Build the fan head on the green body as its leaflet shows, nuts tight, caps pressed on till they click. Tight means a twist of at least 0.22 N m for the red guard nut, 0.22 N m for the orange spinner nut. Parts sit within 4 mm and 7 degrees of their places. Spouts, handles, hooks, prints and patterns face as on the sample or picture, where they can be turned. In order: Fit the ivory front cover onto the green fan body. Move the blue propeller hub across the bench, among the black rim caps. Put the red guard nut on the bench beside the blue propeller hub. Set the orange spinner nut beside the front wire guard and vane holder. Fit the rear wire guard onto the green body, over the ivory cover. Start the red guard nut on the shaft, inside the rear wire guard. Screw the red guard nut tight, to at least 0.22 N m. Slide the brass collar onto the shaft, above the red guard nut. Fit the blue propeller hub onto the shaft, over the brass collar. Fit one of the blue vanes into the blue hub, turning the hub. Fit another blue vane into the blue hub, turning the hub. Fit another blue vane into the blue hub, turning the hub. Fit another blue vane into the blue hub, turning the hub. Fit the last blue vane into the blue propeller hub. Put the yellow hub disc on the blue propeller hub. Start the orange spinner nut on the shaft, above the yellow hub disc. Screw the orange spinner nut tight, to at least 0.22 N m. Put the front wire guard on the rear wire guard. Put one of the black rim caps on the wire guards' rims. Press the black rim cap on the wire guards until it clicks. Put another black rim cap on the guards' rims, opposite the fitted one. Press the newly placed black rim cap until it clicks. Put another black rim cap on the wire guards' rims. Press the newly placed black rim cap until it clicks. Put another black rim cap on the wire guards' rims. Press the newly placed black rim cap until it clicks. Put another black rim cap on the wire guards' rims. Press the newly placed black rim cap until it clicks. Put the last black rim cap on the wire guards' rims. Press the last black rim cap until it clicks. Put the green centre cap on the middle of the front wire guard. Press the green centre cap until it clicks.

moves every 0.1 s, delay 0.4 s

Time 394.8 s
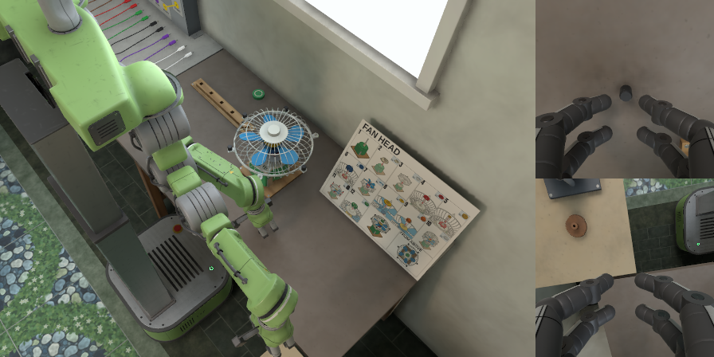C558 R505774315500600500445500584020t519482646i518518647m482519647r482482647e464736376 L500833414517598510448500585027t519521647i518479646m482479646r482521646e427757451

hold
Lt500494500i500505500m500505500r500495500
Lt500489500i500510500m500510500r500489500
Lt500497499i500504499m500504499r500496499
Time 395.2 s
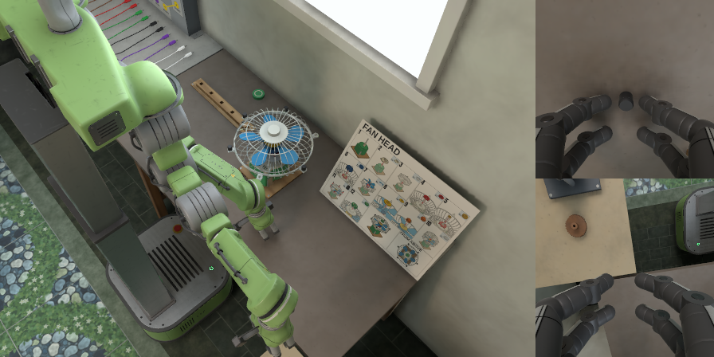C558 R504774315500600500445500584020t519482646i518518647m482519647r482482647e464736376 L500836414517598510448500585027t519521647i518479646m482479646r482521646e427757451

Lt500493497i500511496m500511496r500489496
Lt499500500i500499500m500503500r500496500
Lt500497500i500503500m500503500r500497500
Lt500492497i500511496m500507497r500492497
Lt500487494i500519492m500515493r500485492
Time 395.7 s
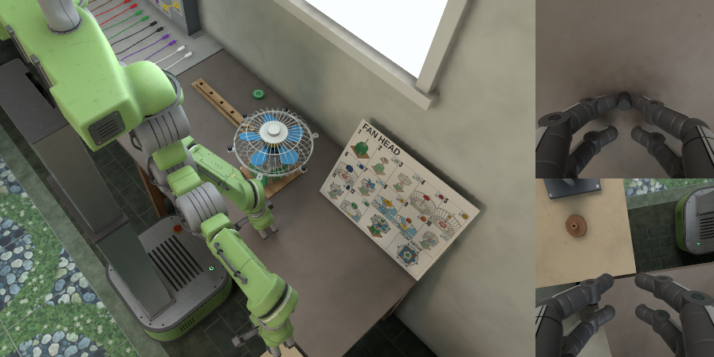C558 R504774315500600500445500584020t519482646i518518647m482519647r482482647e464736376 L500836414517598510448500585014t519515646i518485646m482486646r482514646e427757451

hold
Lt500487495i500519492r500489495
hold
hold
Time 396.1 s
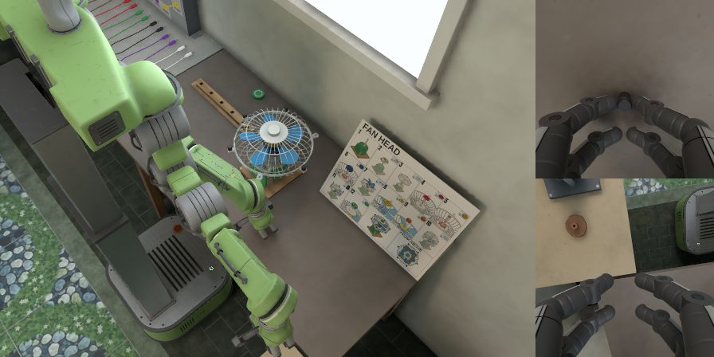C558 R504774315500600500445500584020t519482646i518518647m482519647r482482647e464736376 L500836414517598510448500585010t519513646i518486646m482493643r482506644e427757451

L498495500
L497489500
L496479500499502500500
L495470501500507501500
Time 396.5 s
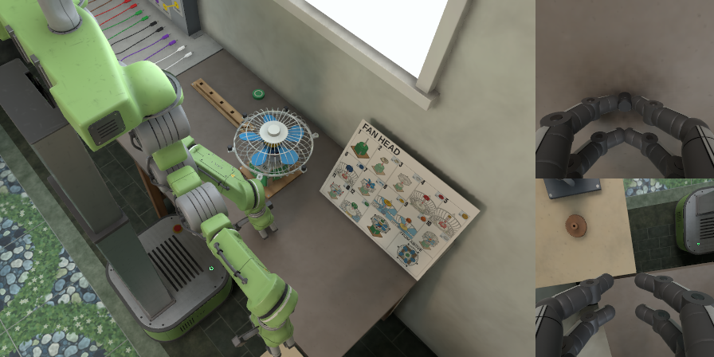C558 R504774315500600500445500584020t519482646i518518647m482519647r482482647e464736376 L500836414517598510448500585009t519512646i518487646m482494643r482506643e427757451

L494460504501516503500
L494454507501526505500
L495455511501535506500
L496459513501540506500
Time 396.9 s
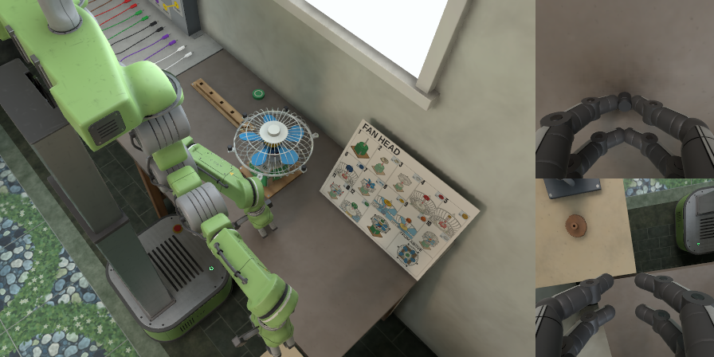C558 R505774315500600500445500584020t519482646i518518647m482519647r482482647e464735376 L499830413517598509450501586009t519512646i518487646m482494643r482506643e425759452

L497463514501543506500
L497465514500545506500
L497467514499546505500
L497469515499547504500
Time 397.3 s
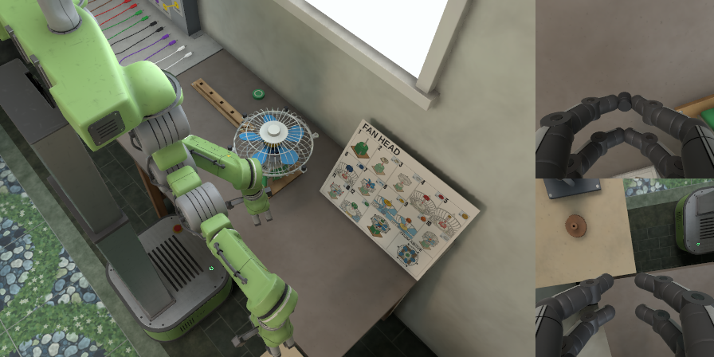C558 R504774315500600500445500584020t519482646i518518647m482519647r482482647e464735376 L497812416514599504487498599009t519512646i518487646m482494643r482506643e424758456

L498470515498547503500
L498472515497548502500
L498474515496548501500
L498475515495547500500
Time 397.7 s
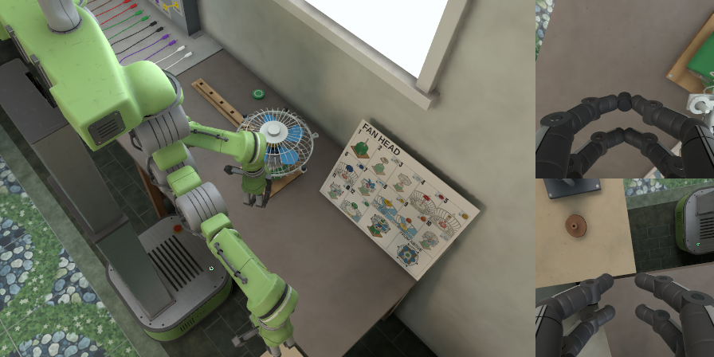C558 R505774315500600500445500584020t519482646i518518647m482519647r482482647e464736376 L496799422507600497548499588009t519512646i518487646m482494643r482506643e426755460

Re501501499 L498478515494547499500e505483511
L497483515494546498500
L497495514494539498500
L497508511495529498500
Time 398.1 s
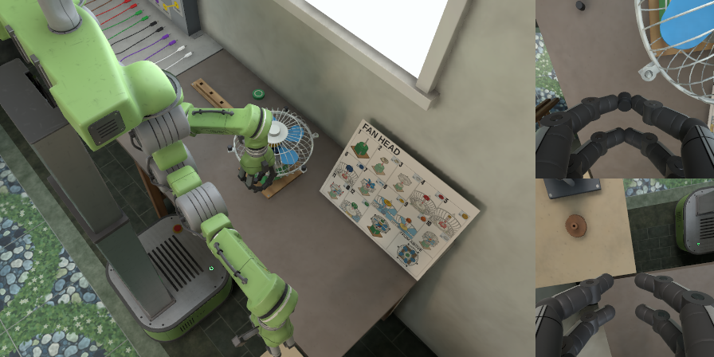C558 R505774315500600500445500584020t519482646i518518647m482519647r482482647e464736376 L495787427501599489593503538009t519512646i518487646m482494643r482506643e429751464

L498516506497517499500
L499518503499507499500
L499512501
hold
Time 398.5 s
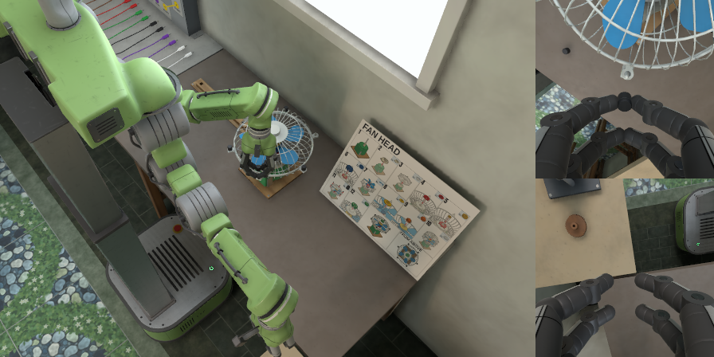C558 R504774315500600500445500584020t519482646i518518647m482519647r482482647e464736376 L495783433494598482598502479009t519512646i518487646m482494643r482506643e430749469

hold
hold
hold
hold
